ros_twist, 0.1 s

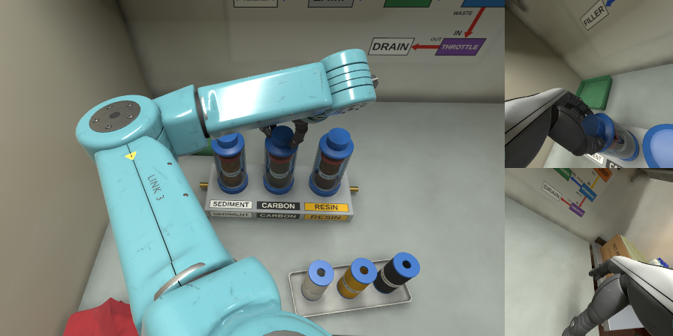R 461 -105 258, 0 0 -100, 100 0 0, 96, tips 15 -12 123, 21 106 124, 4 106 125. L 436 426 216, 1 0 -100, -20 -98 0, 39, tips 15 -20 125, 21 -75 126, 4 -74 125. Base. Camera 71 256 671, 48 32 -82, 53 -85 -2

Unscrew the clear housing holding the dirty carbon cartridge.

right_twist: {linear: {x: 0.000, y: 0.000, z: 0.000}, angular: {x: 0.00, y: 0.00, z: 0.00}}
right_gripper: {position: 0.096}
right_thumb: {thumb_x: 0.000, thumb_y: 0.000, thumb_z: 0.000}
right_index: {index_x: 0.000, index_y: 0.000, index_z: 0.000}
right_middle: {middle_x: 0.000, middle_y: 0.000, middle_z: 0.000}
left_twist: {linear: {x: 0.000, y: 0.000, z: 0.000}, angular: {x: -0.03, y: -0.02, z: -0.48}}
left_gripper: {position: 0.043}
left_thumb: {thumb_x: 0.000, thumb_y: 0.000, thumb_z: 0.000}
left_index: {index_x: 0.000, index_y: 0.000, index_z: 0.000}
left_middle: {middle_x: 0.000, middle_y: 0.000, middle_z: 0.000}
cmd_vel: {linear: {x: 0.000, y: 0.000}, angular: {z: 0.00}}
